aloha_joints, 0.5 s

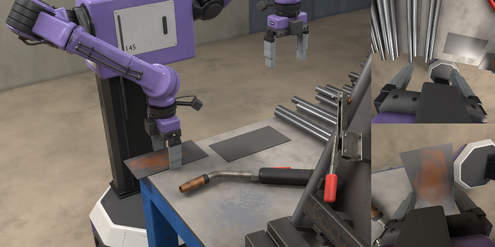R joints 117 27 48 100 94 72 -53, 489 -125 15, -5 0 -100, -100 0 5, 94. L joints 151 38 32 102 -22 -88 60, 493 250 194, 0 0 -100, 0 -100 0, 94. Torso joints 584. Camera 1442 -517 633, -80 38 -46, 46 89 -7
[2.634, 0.666, 0.552, 1.780, -0.383, -1.544, 1.039, 1.00, 2.038, 0.477, 0.842, 1.741, 1.645, 1.258, -0.933, 1.00, 0.584]

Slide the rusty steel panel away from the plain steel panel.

[2.637, 0.667, 0.551, 1.783, -0.384, -1.543, 1.040, 1.00, 2.127, 0.528, 0.823, 1.919, 1.548, 1.188, -0.759, 1.00, 0.584]
